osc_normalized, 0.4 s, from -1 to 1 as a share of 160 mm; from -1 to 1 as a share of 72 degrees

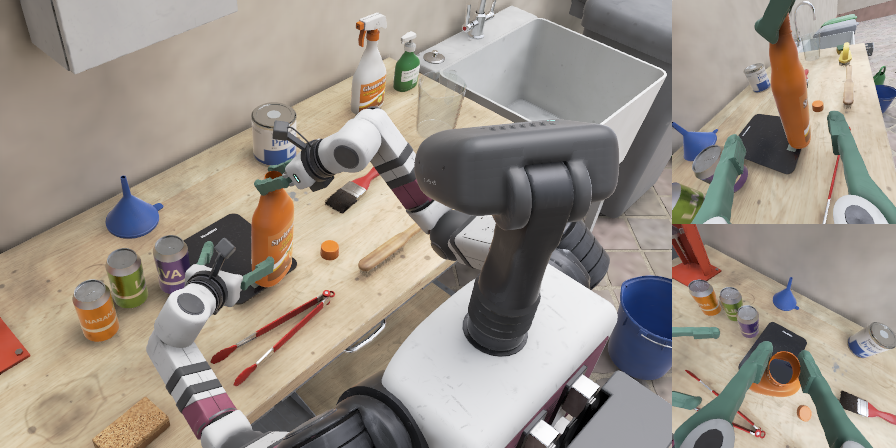R 601 -152 273, 73 22 -65, 30 -96 0, 30. L 561 -37 180, 44 -83 -33, -88 -47 0, 100. Camera -143 464 1080, 50 -53 -69, -70 -71 4

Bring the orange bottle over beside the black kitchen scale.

[-0.002, 0.234, -0.014, -0.004, -0.002, 0.017, 0.59, 0.000, 0.000, 0.000, 0.000, 0.000, 0.000, -1.00]
